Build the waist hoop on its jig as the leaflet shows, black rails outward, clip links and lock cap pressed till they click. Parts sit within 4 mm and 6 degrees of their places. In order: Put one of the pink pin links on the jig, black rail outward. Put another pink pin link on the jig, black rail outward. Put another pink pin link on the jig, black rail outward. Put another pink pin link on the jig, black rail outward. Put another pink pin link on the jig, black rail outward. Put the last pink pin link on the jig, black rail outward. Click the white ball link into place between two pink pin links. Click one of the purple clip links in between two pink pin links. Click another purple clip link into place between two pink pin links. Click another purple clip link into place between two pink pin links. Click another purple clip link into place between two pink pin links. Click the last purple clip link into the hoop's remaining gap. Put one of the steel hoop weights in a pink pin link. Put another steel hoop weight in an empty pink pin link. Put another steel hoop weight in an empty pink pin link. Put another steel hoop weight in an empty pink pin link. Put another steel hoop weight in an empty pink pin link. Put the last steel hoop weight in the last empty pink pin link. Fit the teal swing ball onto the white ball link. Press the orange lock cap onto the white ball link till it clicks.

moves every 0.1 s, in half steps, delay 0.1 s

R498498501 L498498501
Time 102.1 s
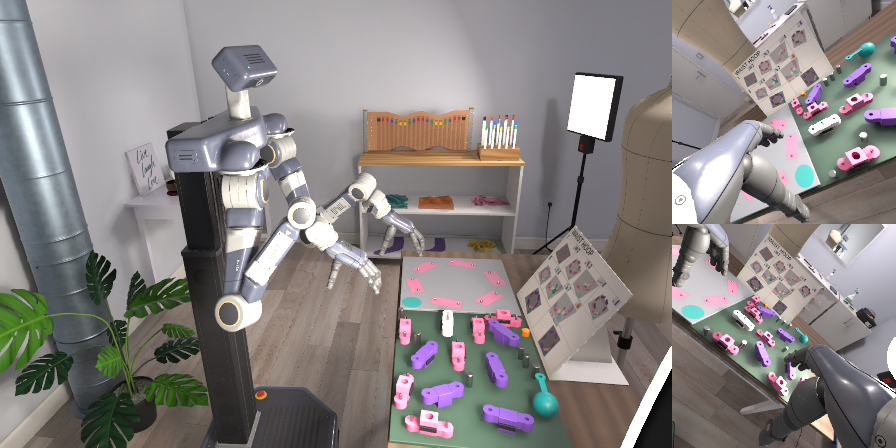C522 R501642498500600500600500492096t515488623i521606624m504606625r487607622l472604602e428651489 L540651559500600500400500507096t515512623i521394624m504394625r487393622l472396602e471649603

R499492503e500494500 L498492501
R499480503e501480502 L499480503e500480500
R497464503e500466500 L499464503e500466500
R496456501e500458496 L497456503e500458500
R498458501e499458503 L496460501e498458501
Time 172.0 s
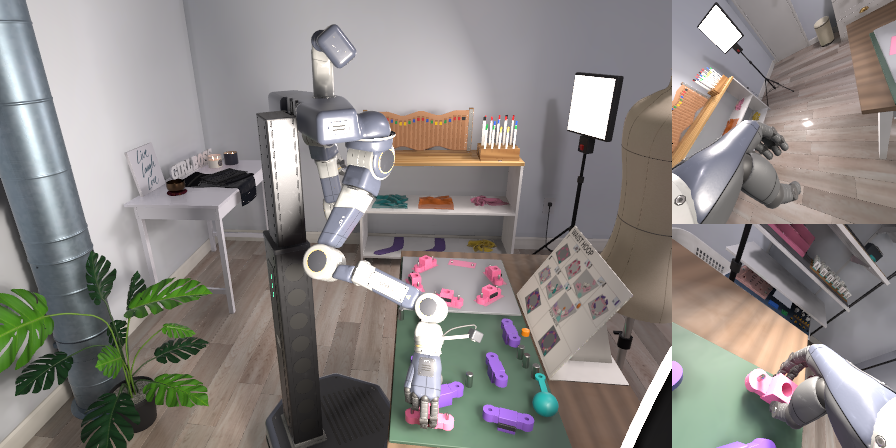C522 R540693441499600500472500404031t515522624i524569625m506569625r490541558l479540553e483632511 L510656717500600500409500458049t515485624i521421625m504421625r488421622l472419609e491645646

R518428557500474500500r499501499l500501499e463482512
R534460598500456500500e452480523
R543484619500448500500e451474519
R544496625502446500500r500502499e455468507
R544502627502444500500e464468496
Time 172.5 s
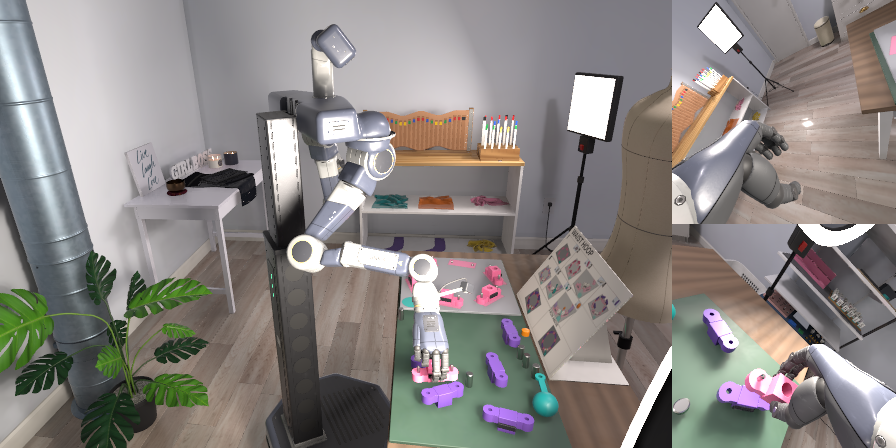C522 R548679463499600499505499400031t515522624i524569625m506569625r490542556l478541551e472627514 L510656717500600500409500458049t515485624i521421625m504421625r488421622l472419609e490644646

R544502625502444500500e475470484
R544502625504444500500e489476477
R546502627504444500500e502486470
R546502625502444500500e514496467
R544500625502444500500e526506468
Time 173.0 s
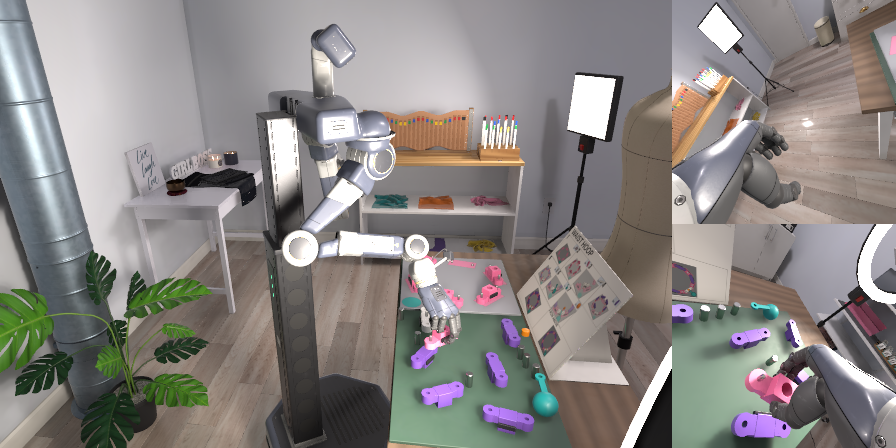C522 R560679497499600500554500416031t515522624i524569625m506569625r490543556l478541551e468620509 L510656717500600500409500458049t515485624i521421625m504421625r488421622l472419609e490644645

R544500625502444498500e538516472
R544500623502444498500e550526477
R544500623502446500500e559534484
R544500623502446500500e566540496
R542500623502444500500e568544508
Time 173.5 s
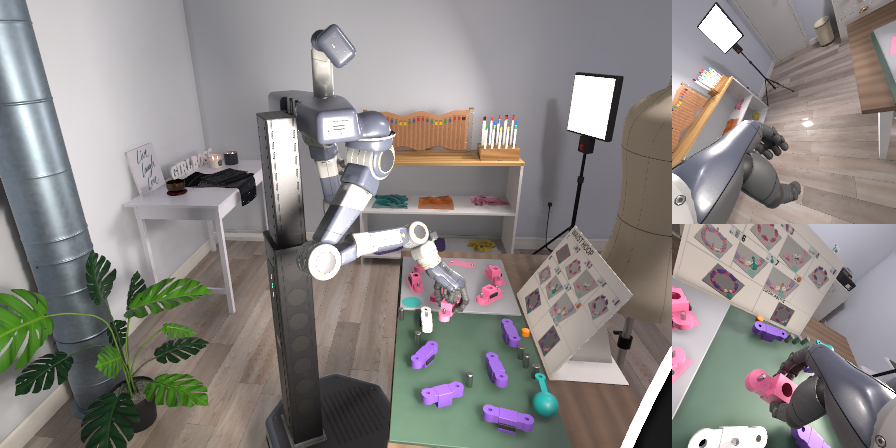C522 R573679532499600500589501454031t515522624i524569625m506569625r490543556l478541551e479626503 L510656717500600500409500458049t515485624i521421625m504421625r488421622l472419609e490644646

R542500623500444500500e569546522
R544498623500446498500e570546537
R544498623502446498500
R542500623502446500500
R542498623502446500500
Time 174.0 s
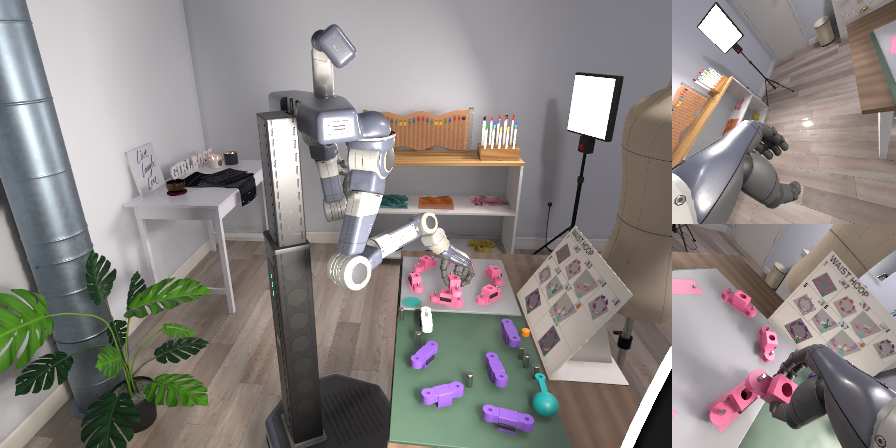C522 R585679566499600500600501505031t515522624i524569625m506569625r490543556l478541551e498638511 L510656717500600500409500458049t515485624i521421625m504421625r488421622l472419609e490644646

R542498623502444500500
R542498621502444498500
R544498621502446498500
R544498621502446498500t502528491m500488496
R544498621502446498500
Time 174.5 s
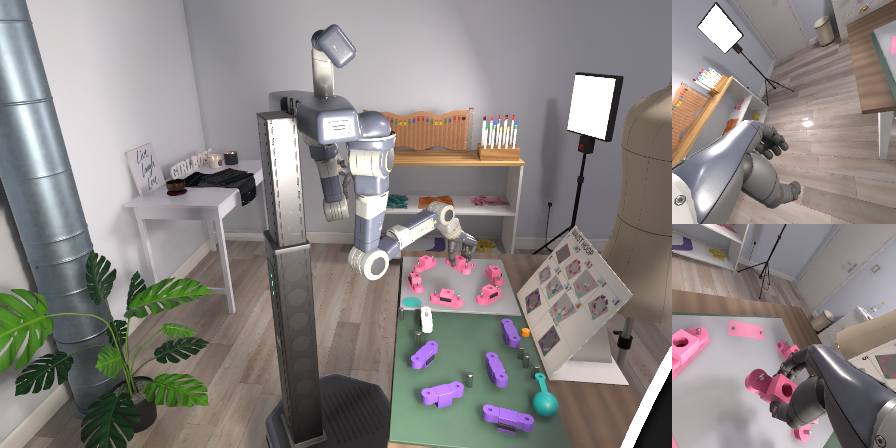C522 R597679600499600500584501555031t515522624i524569625m506569625r490543556l478541551e513646538 L510656717500600500409500458049t515485624i521421625m504421625r488421622l472419609e490644646

R545500619502446500500
R545500619502446500500
R543508613502448498500
R533534584502460498500
R521560549500476498500
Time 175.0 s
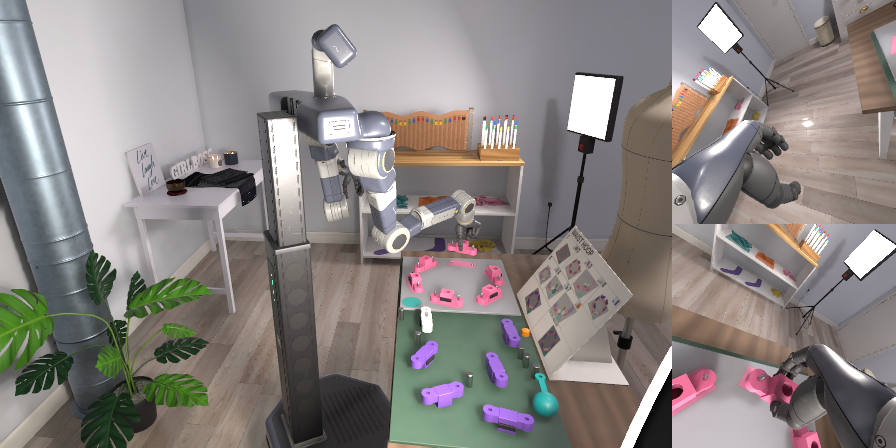C522 R609681633499600500547501588031t514523624i524569625m507569626r490543556l478541551e532638566 L510656717500600500409500458049t515485624i521421625m504421625r488421622l472419609e490644646

R509560519500490498500
R502546500
R499526492502502500500
R498510494
hold
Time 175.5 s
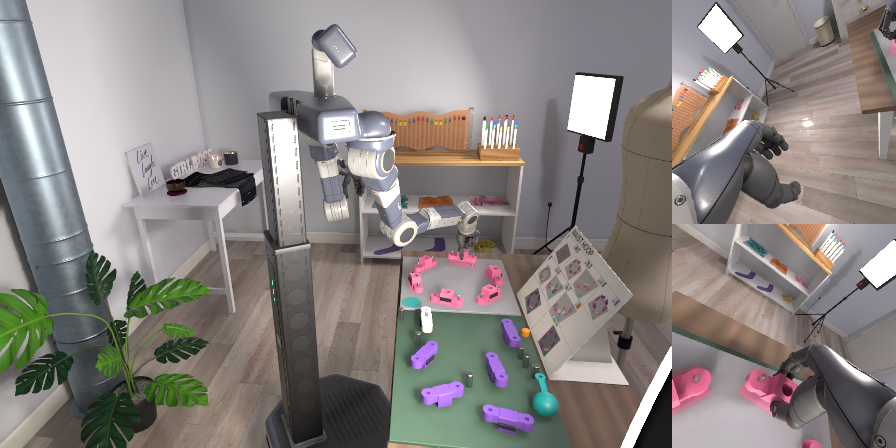C522 R610693637499600500540500592031t514523624i524569625m507569626r490543556l478541551e539635570 L510656717500600500409500458049t515485624i521421625m504421625r488421622l472419609e490644645

hold
hold
hold
R498498494
hold
hold
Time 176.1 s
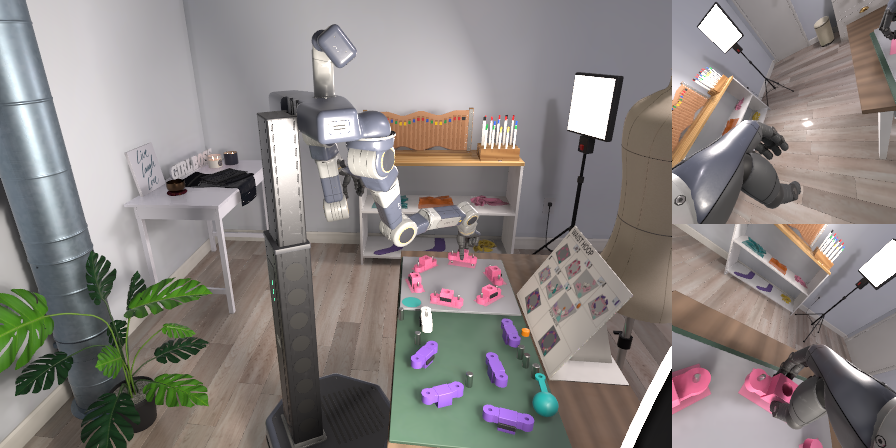C522 R610693637500600500541500591031t514523624i524569625m507569626r490543556l478541551e538635570 L510656717500600500409500458049t515485624i521421625m504421625r488421622l472419609e490644646

hold
Rt504527492i498487497m499486496
hold
hold
hold
R500502498500502496500
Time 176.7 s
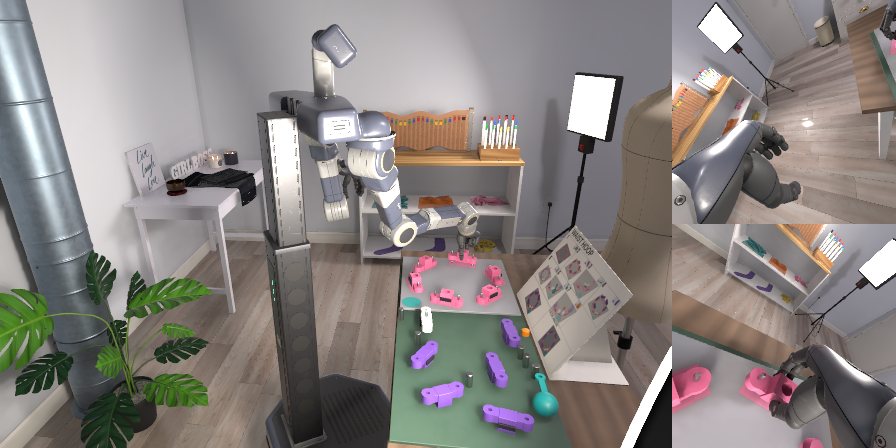C522 R610693637499600500541500591031t516523624i523569625m506569626r490543556l478541551e538635570 L510656717500600500409500458049t515485624i521421625m504421625r488421622l472419609e490644646

R500506500498504494500
R498512500
R498514498t501527491
R498514498
R498514498
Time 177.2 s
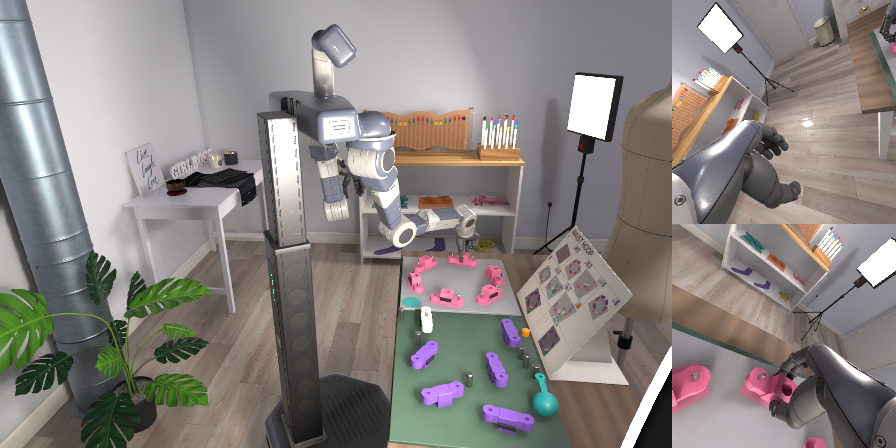C522 R611696637502600499542500591031t515523624i523569625m506569626r490543556l478541551e538635569 L510656717500600500409500458049t515485624i521421625m504421625r488421622l472419609e490644646

hold
R500502496
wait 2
Rt501521494i499490497m500490496
R498498496t500507499i500497499m500496499
Rt500499500i500501500m500501500
Rt500498500i500502500m500502500
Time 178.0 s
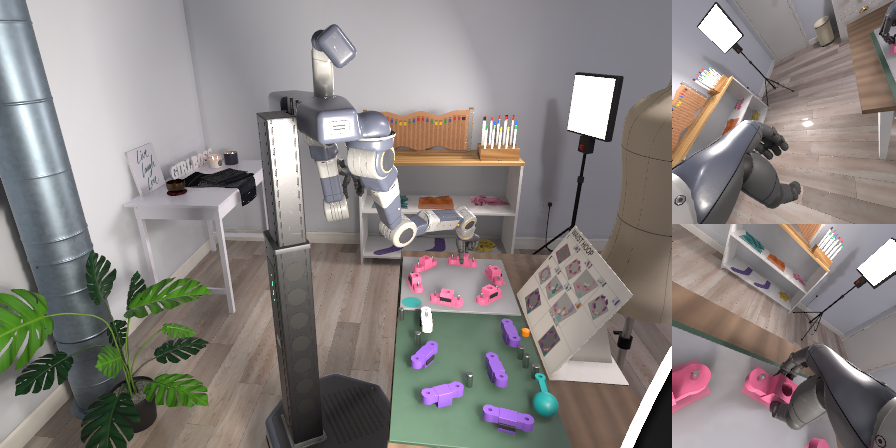C522 R611697637502600499542500591032t515522624i524569625m506569626r490543556l478541551e538635569 L510656717500600500409500458049t515485624i521421625m504421625r488421622l472419609e490644646

Rt500497500i500503500m500503500
Rt500497500i500504500m500504500
R500496498t500494500i500507500m500508500r500498504l500499502
R500490498t500496500r500499503l500498505e497496508
R500472498m500504499r500498507l500499504
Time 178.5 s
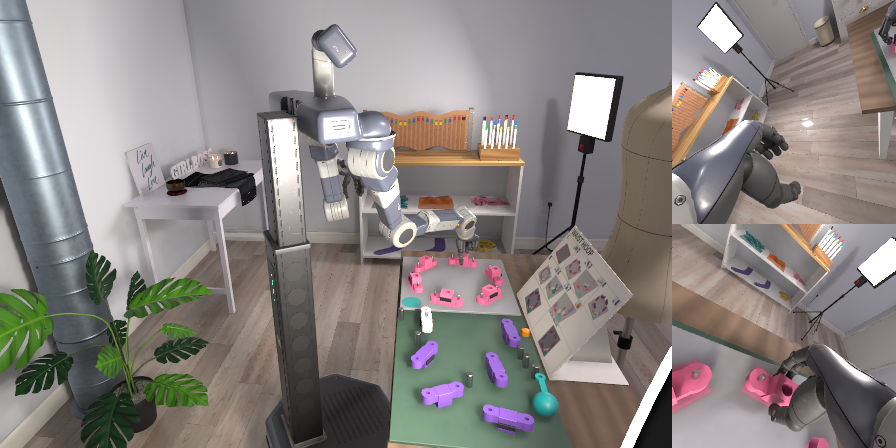C522 R611697637502600499542500591043t514517624i524575625m506575626r490542557l478541552e538635569 L510656717500600500409500458049t515485624i521421625m504421625r488421622l472419609e490644646

R496452498500502500500r500500504
R489434483500506500500r500500504l501500502
R478428463500514500500r500500502
R462450431500526500500r500500502l500500502
R446480404500536502500l500500502
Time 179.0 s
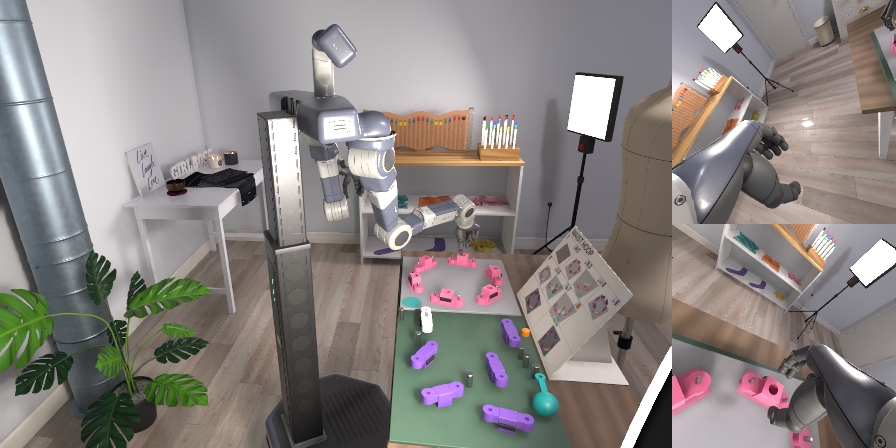C522 R609684634502600499547500588049t514515624i524578625m506579625r490541564l479540557e533638567 L510656717500600500409500458049t515485624i521421625m504421625r488421622l472419609e490644645

R439496390502540502500r500499501
R439500388500540502500r500499501
R441500388500540502500r500499501
R441500390500542502500l501499501
R439500390500542502500
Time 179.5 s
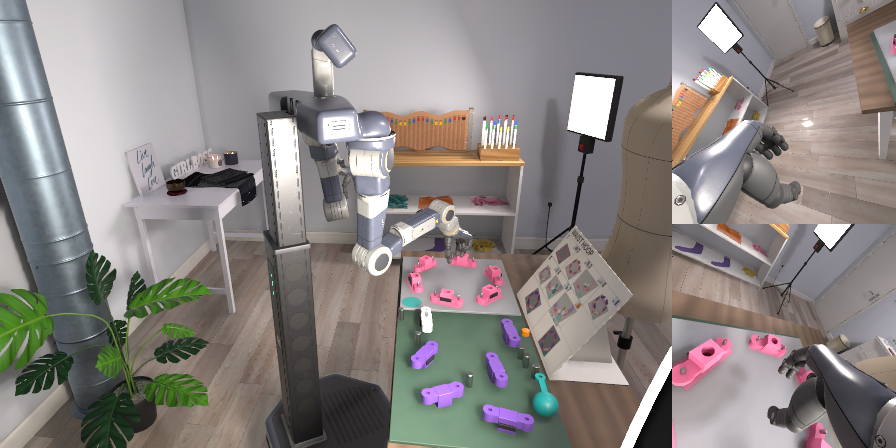C522 R593681606502600499575499566049t514515624i524579625m506579625r490540566l478540559e514646540 L510656717500600500409500458049t515485624i521421625m504421625r488421622l472419609e490644646

R437502390500542502500
R439502388500542502500
R439502388500542502500
R437502390500542500500e442442404
R437502390500542500500e435434416
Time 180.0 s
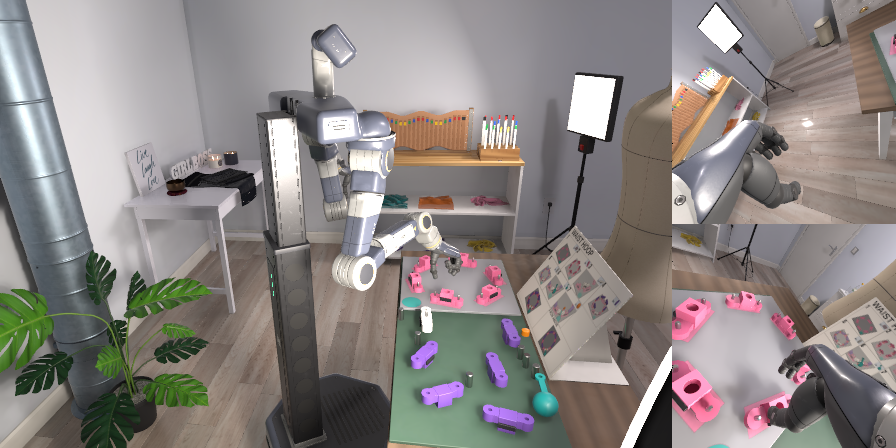C522 R577681576501600500595500532049t514515624i524579625m506579625r490540566l479539560e500638508 L510656717500600500409500458049t515485624i521421625m504421625r488421622l472419609e490644646

R439502390500540502500
R439502392500540502500
R446506404500536500500
R455514421500530500500
R471526450500518502500
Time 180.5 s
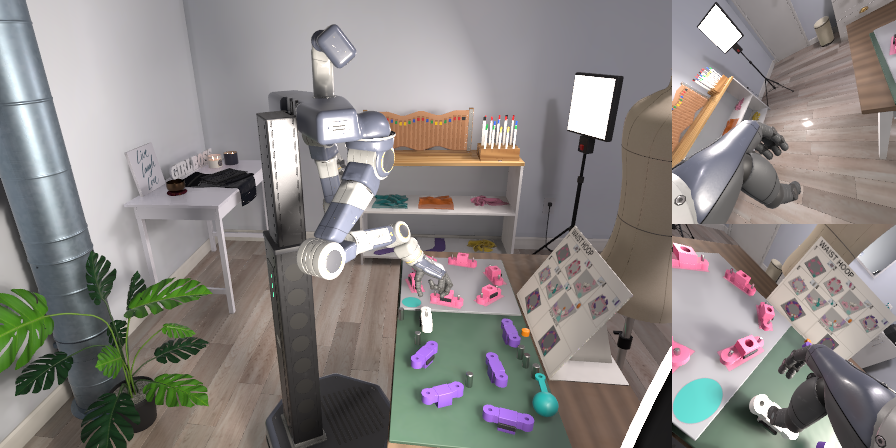C522 R561682548501600500600499495049t514515624i524579625m506579625r490540566l479539560e480618493 L510656717500600500409500458049t515485624i521421625m504421625r488421622l472419609e491645646

R485532477500508502500
R497520492
hold
R500500500
hold
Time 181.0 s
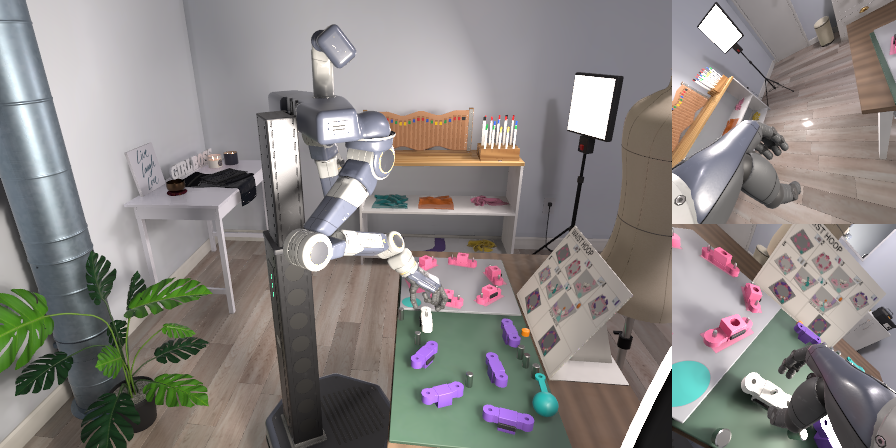C522 R557687541500600500599500487049t514515624i524579625m506579625r490540566l479539560e474614493 L510656717500600500409500458049t515485624i521421625m504421625r488421622l472419609e491645646

hold
hold
R500500500
hold
hold
R498500500
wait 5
R500512500e506504500
R500526500500502500500e506508504
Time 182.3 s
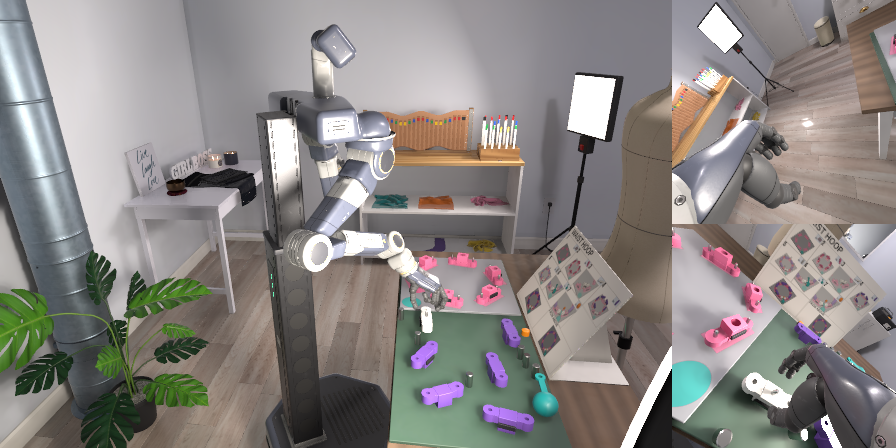C522 R557687541500600500599500487049t514515624i524579625m506579625r490540566l479539560e474614493 L510656717500600500409500458049t515485624i521421625m504421625r488421622l472419609e491645646

R498538500e503512508
R498544500
R498538500
R498528498
R500514498
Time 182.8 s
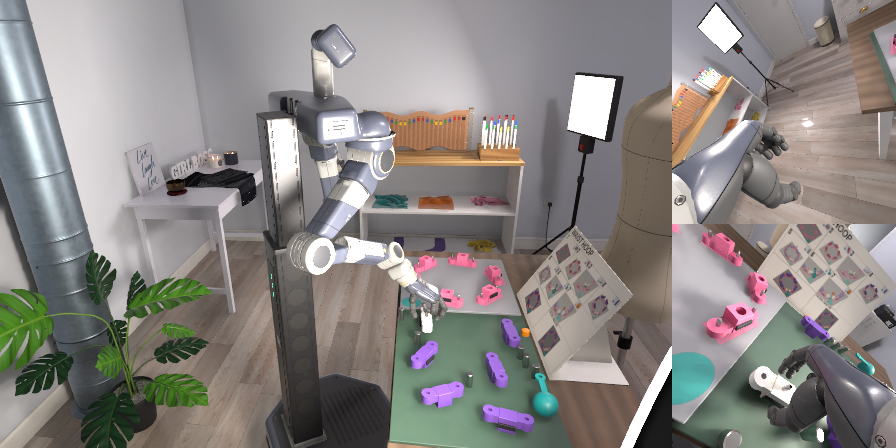C522 R557697541500600500599500486049t514515624i524579625m506579625r490540566l479539560e475617496 L510656717500600500409500458049t515485624i521421625m504421625r488421622l472419609e490644646

R500504500
hold
R498500498
Rt501504500i500496500m500496500
R500502498t501505500i500495500m500495500
R500504500t500505500i500495500m500495500
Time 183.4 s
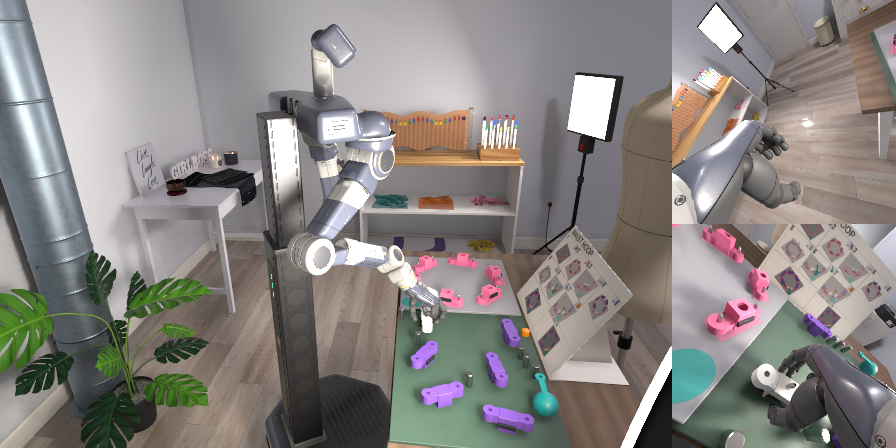C522 R557699541500600500599500486048t515515624i524578625m506578625r490540566l479539560e475618496 L510656717500600500409500458049t515485624i521421625m504421625r488421622l472419609e490644646

R500504500t500504500i500495500m500495500
Rt500504500i500495500m500495500
Rt500504500i500495500m500495500
Rt500499500i500498500m500495500
Rt500505499i500498499m500498499
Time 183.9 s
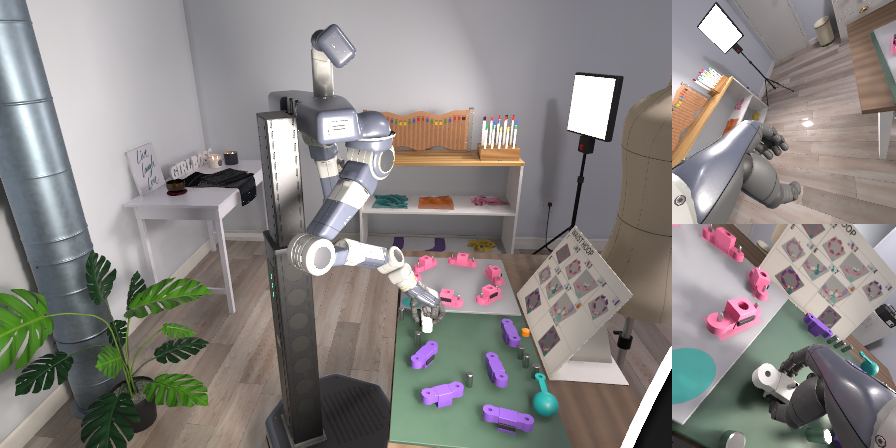C522 R557699541500600500599500486034t515521625i524570626m506570625r490540566l479539560e476618497 L510656717500600500409500458049t515485624i521421625m504421625r488421622l472419609e490644646

Rt501516496i499493498m500494497r500501498l500500498
Rt502527493i499489497m499490496r500500497
Rt503527492i498488497m499488496r500500497l501500497
Ri498486497r500500497
Rm500487496r500500497l501501497
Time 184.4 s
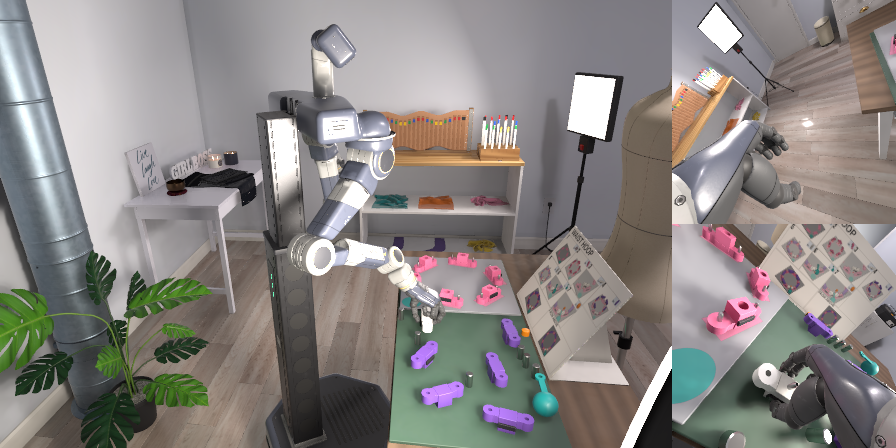C522 R557699541500600500599500486031t515523624i523570625m506569625r490540563l479539557e476618497 L510656717500600500409500458049t515485624i521421625m504421625r488421622l472419609e490644646

R498496500r500500497
R498478500t502526492i499486496r500500497l500500498
R498456498r500500497l500500498
R500432500500498500500e497476478
R501416510500494500500e504478474
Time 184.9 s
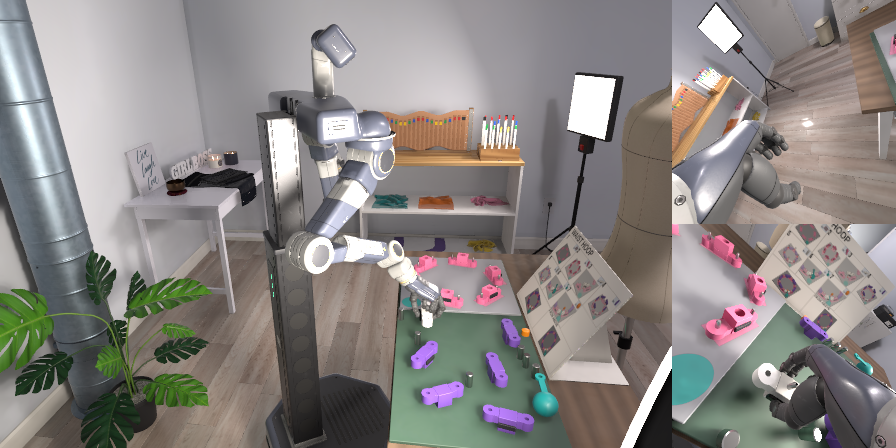C522 R557693541500600500599500486031t515523624i524569625m506569625r490540559l479540553e475617496 L510656717500600500409500458049t515485624i521421625m504421625r488421622l472419609e490644646

R507426545500478500500r500501498l500501499e528500476
R515450581500458500500e557530482
R519476605500446500500e581552493
R521494614500442500500r499501499l500501499e588562510
R521502614500442500500e586562528
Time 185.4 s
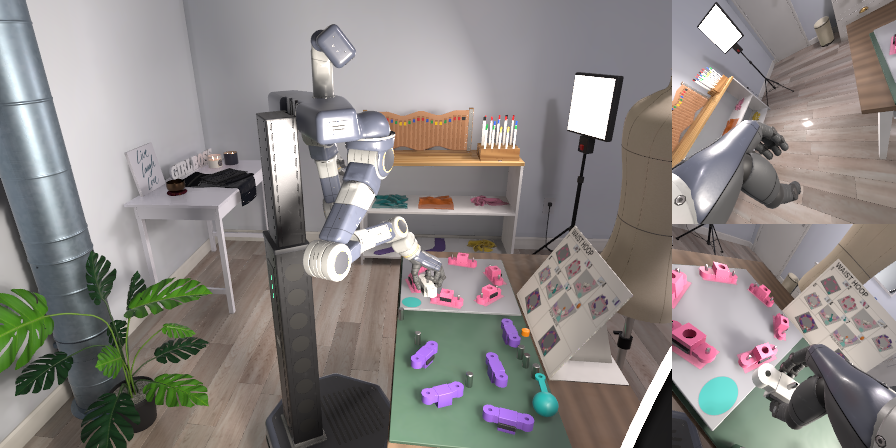C522 R561679560500600500598500519031t515523624i524569625m506569625r491541557l479541552e486620490 L510656717500600500409500458049t515485624i521421625m504421625r488421622l472419609e490644646

R521506610500444500500e578558539
R515528585502456500500r500502499e556544538
R508548557502472500500e532528528
R504550526502486498500
R500538506
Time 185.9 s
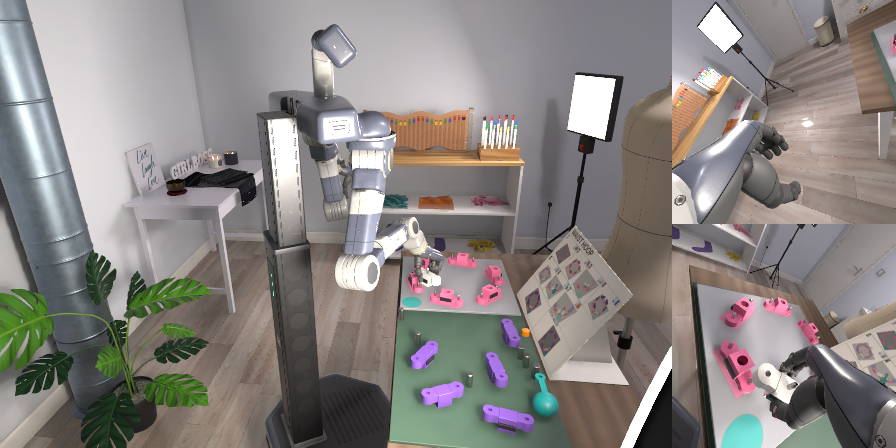C522 R565686583499600500583501556031t515523624i524569625m506569625r490543556l478541551e503634499 L510656717500600500409500458049t515485624i521421625m504421625r488421622l472419609e490644646

R498522496
hold
R498500498500500500500
hold
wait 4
R498504498
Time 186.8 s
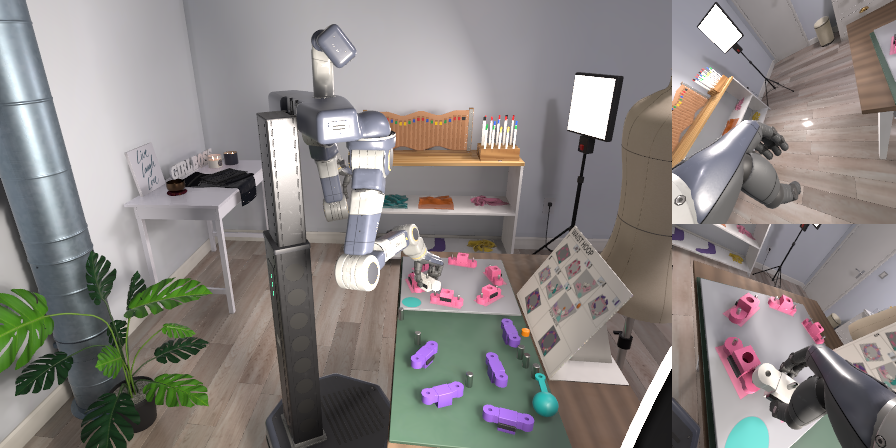C522 R565690583500600500582500557031t515523624i524569625m506569625r490543556l478541551e504634500 L510656717500600500409500458049t515485624i521421625m504421625r488421622l472419609e490644646

R498508500500498500500
R498512500
R500514500
R498514498
R498512498
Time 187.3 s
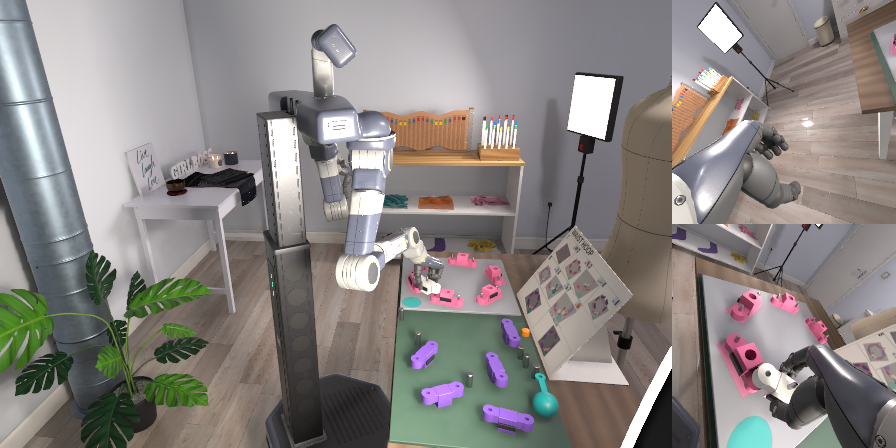C522 R565693583500600500582500557031t515523624i524569625m506569625r490543556l478541551e504634500 L510656717500600500409500458049t515485624i521421625m504421625r488421622l472419609e490644646

R498508498
hold
hold
R500504500t503531490i498484495m499485494
R500510500t505543481i497477492m499478490r500500501
R498510498t506545479i497476491
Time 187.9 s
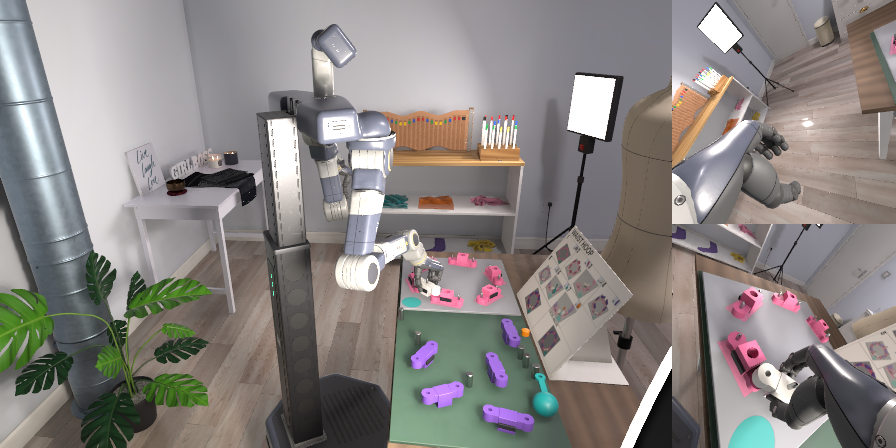C522 R565695583500600500582500557031t515523624i524569625m506569625r490543556l478541551e504634501 L510656717500600500409500458049t515485624i521421625m504421625r488421622l472419609e490644646

R498510498t506547478i497474491m499476489
R498514498r500500499
R498522498
R496530498
R496534498
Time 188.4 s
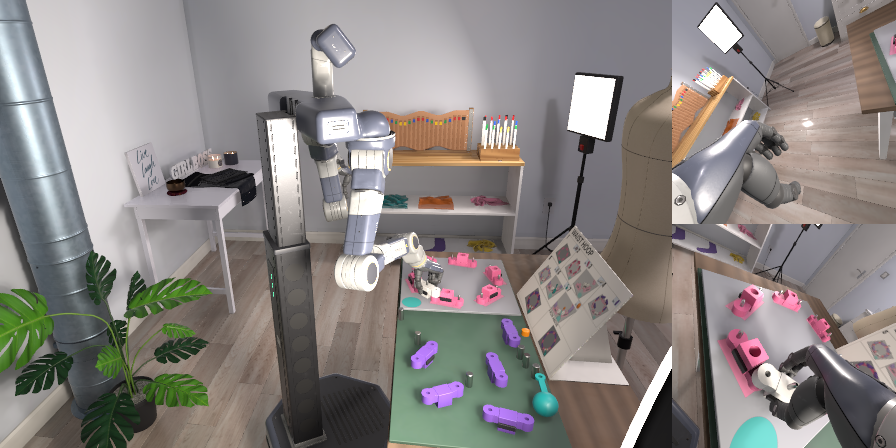C522 R565697583501600501582499557030t515523624i525567625m508568624r490543556l478541551e504635501 L510656717500600500409500458049t515485624i521421625m504421625r488421622l472419609e490644645

R496534496
hold
hold
R494522496
R494514496
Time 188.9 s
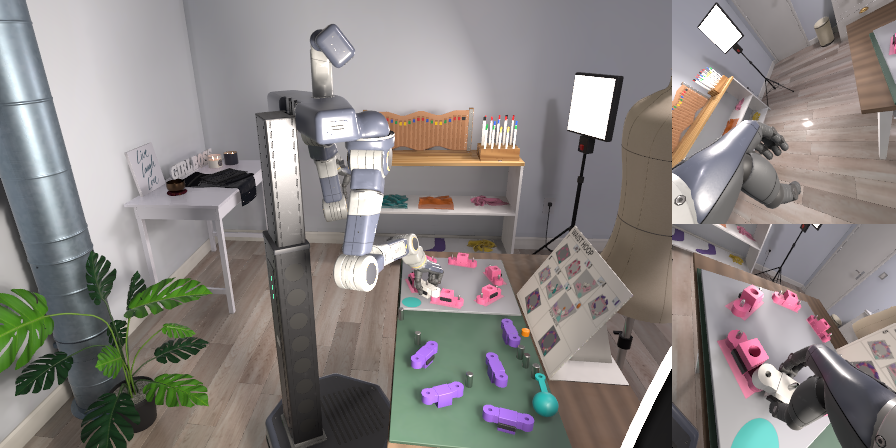C522 R565698584501600502582498557030t515521624i525566625m508567623r490543556l478541551e503635501 L510656717500600500409500458049t515485624i521421625m504421625r488421622l472419609e490644645

R494506496
R494498496
R496494496
R496490498e506496494
hold
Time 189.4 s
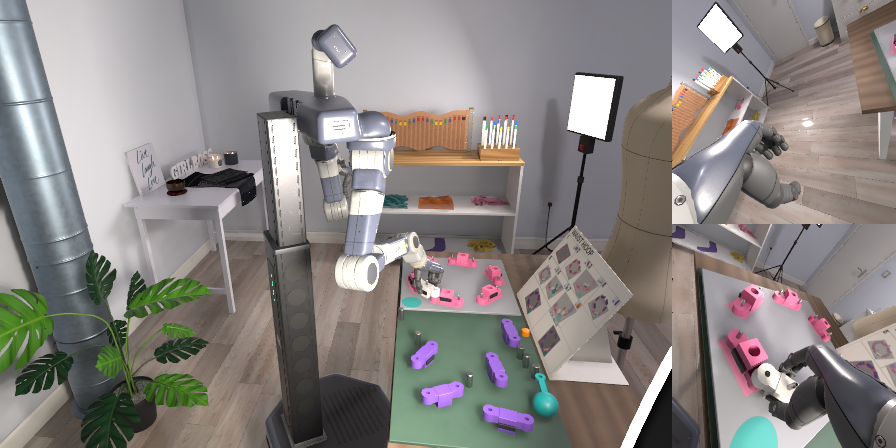C522 R565697583500600500582500557030t516522624i525567625m508567624r490543556l478541551e503635501 L510656717500600500409500458049t515485624i521421625m504421625r488421622l472419609e490645646

R498496498
hold
hold
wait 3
R498504498t501527492i498487496m498488496
R498510498t499500500i500499500m500499500
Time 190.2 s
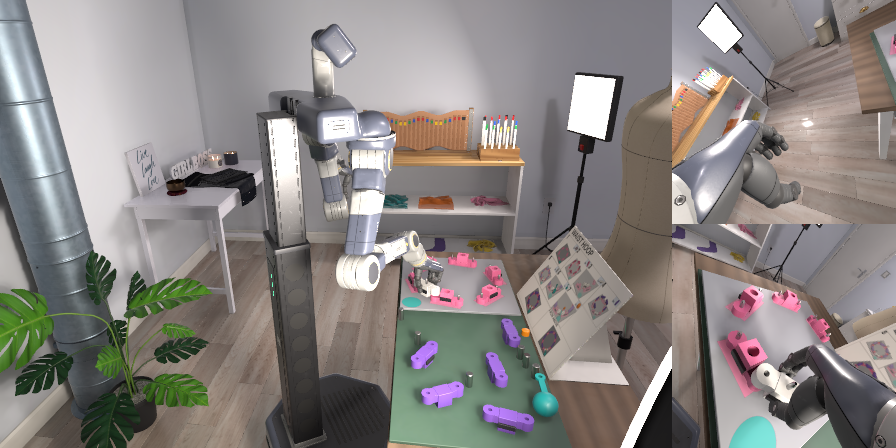C522 R565696583500600500582500557030t516522624i525567625m508567624r490543556l478541551e504634500 L510656717500600500409500458049t515485624i521421625m504421625r488421622l472419609e490644645

Rt500499500i500501500m500501500
Rt500498500i500503500m501502500
Rt500498500i500504500m501504500
Rt500493499i500508500m500508500r500499502l500499501
R498498500i499508500m499511500r500497503l501497503
